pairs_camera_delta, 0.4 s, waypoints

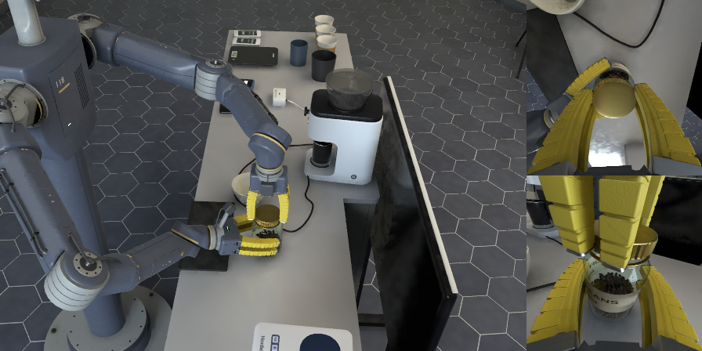R 21 158 1432, 93 -3 36, 30 61 -73, 78. L 12 104 1385, -2 77 64, 99 8 -7, 63. Camera 1090, 2 -77 -64

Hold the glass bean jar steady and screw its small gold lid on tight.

R: position x=+0 y=+0 z=+0 rotation rx=+0.0 ry=-0.2 rz=+0.1 grip=-10 | L: position x=+0 y=+2 z=+2 rotation rx=-0.9 ry=+35.4 rz=+28.8 grip=-10
